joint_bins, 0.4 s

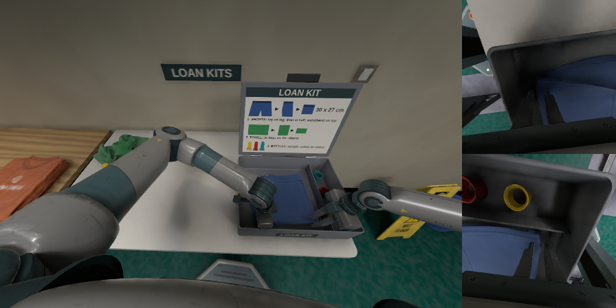R joints 65 72 -101 128 -107 55 -40, 382 -307 44, -3 30 -95, -100 -9 0, 23. L joints 69 7 -105 119 -123 75 33, 359 -106 44, 2 -20 -98, 99 10 0, 23. Torso joints 788. Base. Head 7 49. Camera 132 6 710, 65 8 -75, 12 -99 0

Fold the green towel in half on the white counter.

148 134 140 138 153 149 125 52 146 130 144 137 152 136 128 55 129 128 128 128 128 128
